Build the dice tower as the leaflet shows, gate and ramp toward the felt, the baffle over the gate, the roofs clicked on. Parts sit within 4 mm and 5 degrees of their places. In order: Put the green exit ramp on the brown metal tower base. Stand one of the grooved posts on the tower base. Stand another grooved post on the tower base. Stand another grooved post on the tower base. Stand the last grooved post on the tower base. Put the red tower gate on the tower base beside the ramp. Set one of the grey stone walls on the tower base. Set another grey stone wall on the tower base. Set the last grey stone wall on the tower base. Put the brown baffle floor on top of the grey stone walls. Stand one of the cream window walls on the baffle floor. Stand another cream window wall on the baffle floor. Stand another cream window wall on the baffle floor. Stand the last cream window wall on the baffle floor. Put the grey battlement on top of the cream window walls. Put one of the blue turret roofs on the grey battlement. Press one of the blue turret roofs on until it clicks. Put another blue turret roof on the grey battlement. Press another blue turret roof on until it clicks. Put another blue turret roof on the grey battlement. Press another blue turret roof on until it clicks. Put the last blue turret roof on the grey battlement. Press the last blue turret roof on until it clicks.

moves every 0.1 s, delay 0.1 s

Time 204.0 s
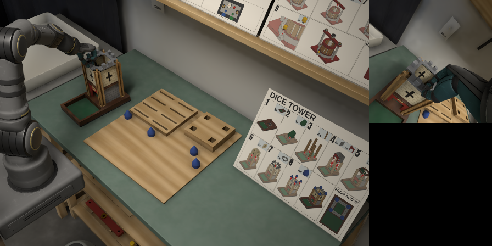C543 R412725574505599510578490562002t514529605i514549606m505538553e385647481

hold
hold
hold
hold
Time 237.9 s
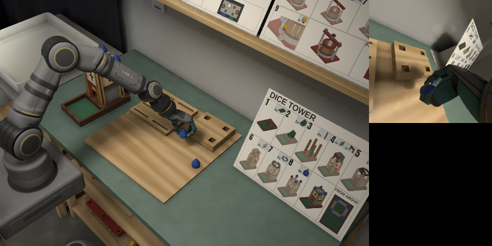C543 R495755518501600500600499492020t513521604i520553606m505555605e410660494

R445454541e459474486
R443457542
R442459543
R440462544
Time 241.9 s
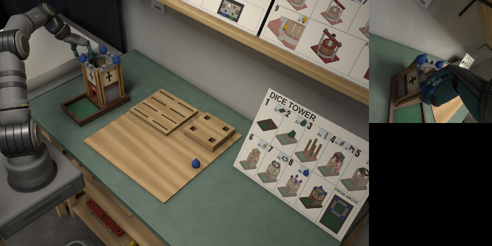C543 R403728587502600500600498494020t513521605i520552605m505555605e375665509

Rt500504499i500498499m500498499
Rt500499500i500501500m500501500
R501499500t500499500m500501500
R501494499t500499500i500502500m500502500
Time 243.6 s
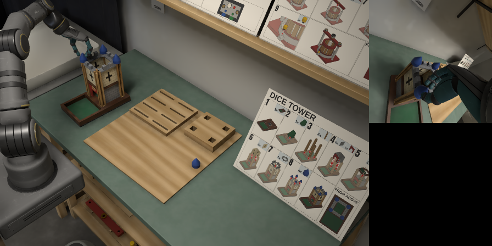C543 R403723586500600499600500494020t513524604i520555605m505556605e376664507

R501505500t500504499i500496500m500496500
R501507499t500501500i500498500m500499500
R501508499t500501500i500499500m500499500
R501509499t501506499i499496499m500497499
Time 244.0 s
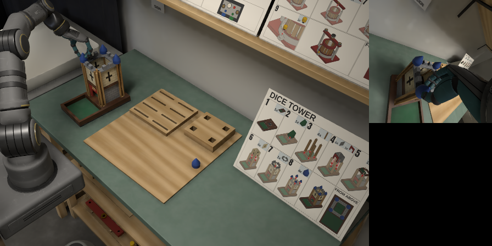C543 R403725586500600499600499494016t512525605i520553606m506554605e376664508

R501510500i499496499
Rt501508498
hold
hold
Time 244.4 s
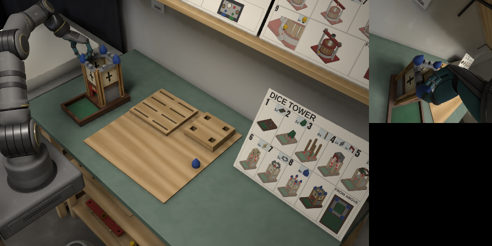C543 R403725586501600500600499494016t512525604i520552605m506554605e376664508

R500503500t501506498i500498499m500497499
R500498500t500502500i500499500m500499500
R500494500t500499500i500501500m500501500
R501490500i500501500m500501500
R501484500t500498500i500502500m500502500
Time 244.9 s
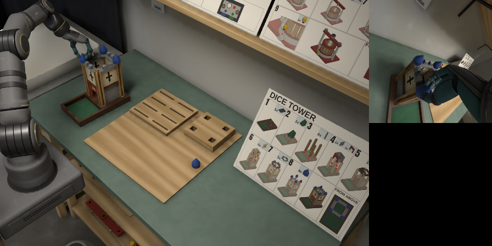C543 R403724586500600499600500494017t512524604i520553605m506554605e376664508

R503479498t500496500i500506500m500505500
R510480494t500491500i500511500m500510500
R521485487t500486500i500515500m500514500
R537492476t500487500i500513500m500512500
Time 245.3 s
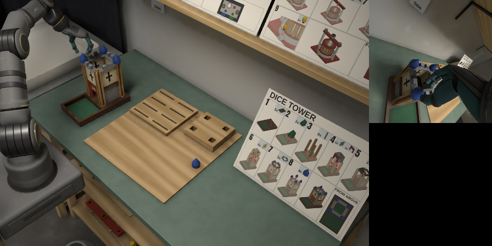C543 R405718585500600499600500494035t512516605i520563606m506564605e377662506

R550497466500499500500
R561502457
R567506452500498500500
R569510449
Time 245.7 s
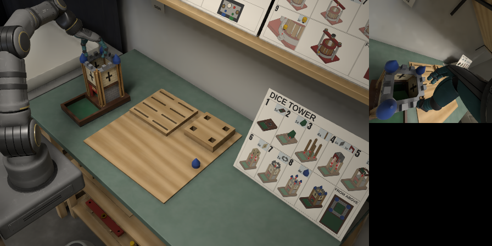C543 R425718571500600500600500496051t512507605i520571605m506571605e382654496

R569512448500498500500
R567514447
R567516446500498500500
R565519445
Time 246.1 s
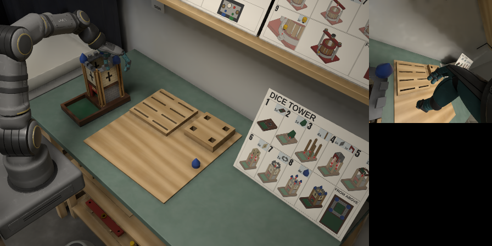C543 R447723554500600500600500498052t512507605i520571605m506571605e387650487

R565521445500498500500
R564523445
R563524445500498500500
R562526444500498500500
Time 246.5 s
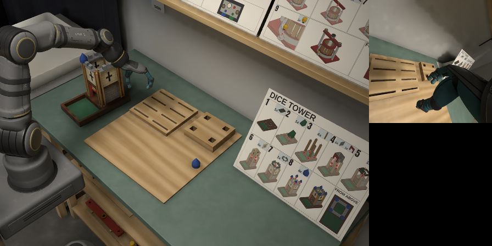C543 R465730539500600500600500500052t512507605i520571605m506571605e392649483

R561527443500498500500
R559529443500498500500
R559530443
R557533444500498500500
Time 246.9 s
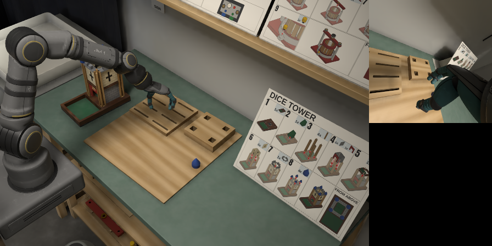C543 R484739521499600499600501502052t512507605i520571605m506571605e400651484

R556535444
R553536446
R549536448501499499500
R541533456
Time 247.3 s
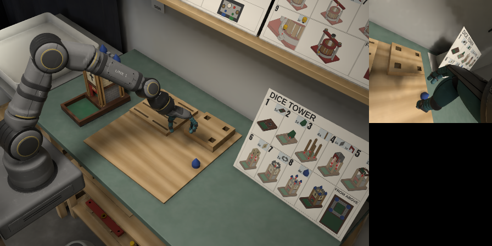C543 R501750503499600499600501503052t512507605i520571605m506571605e415656482

R531530465
R520525477500499500500
R511521488
R505514495
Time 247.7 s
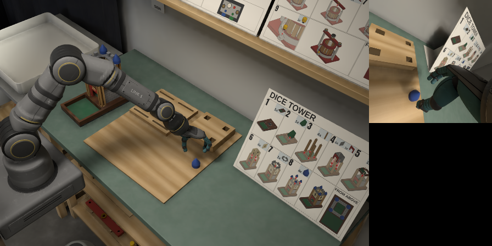C543 R509759494499600499600501504052t512507605i520571605m506571605e424662478

hold
hold
hold
hold
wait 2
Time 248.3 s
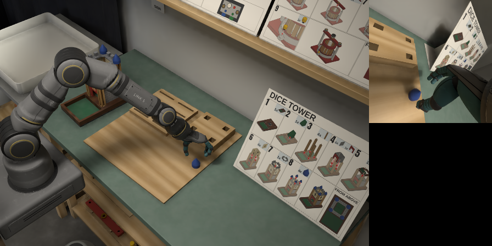C543 R510761493499600499600501504052t512507605i520571605m506571605e425663479

hold
R500508500500500499500t501503500i500498500m500497500
R499517500501500499500t501506500i500495500m500495500
R499528500
R499532500t500505500i500495500m500495500
R500529500t500504500i500495500m500495500
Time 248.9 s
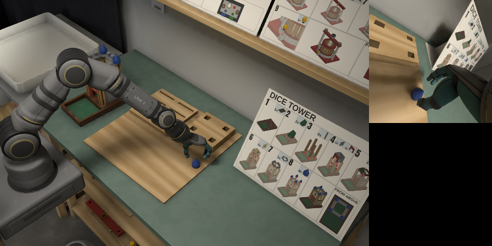C543 R509767493500600500600500504042t513512605i520567605m506567605e428666481

R500523500t500504500i500495500m500495500
R500513500t500504500i500495500m500495500
R500507500t500504500i500494500m500495500
Rt500504500i500494500m500495500
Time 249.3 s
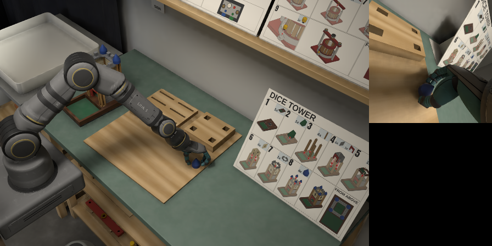C543 R509774493500600500600500504030t513517605i520560606m506560605e430670484

Rt500504500i500494500m500495500
Rt500504500i500494500m500495500
Rt500501500i500499500m499500500
Rt500508498i499497499m500498499
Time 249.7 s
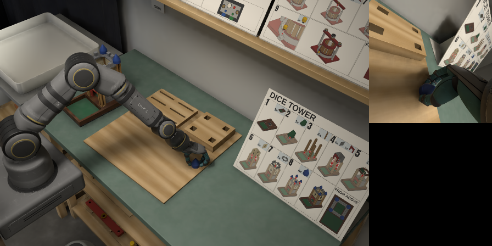C543 R509774493500600500600500504025t513518605i521555606m506556605e430670484

Rt501514497i499494498m500495498
Rt501517495i499492497m500493497
Rt501515496
Rt501516496i498491498m499491497
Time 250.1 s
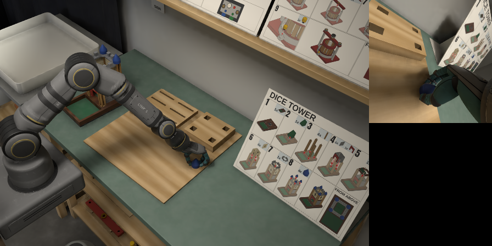C543 R509774493500600500600500504021t513521604i521555605m505556605e430670484

hold
Rm500491497
hold
R500499500
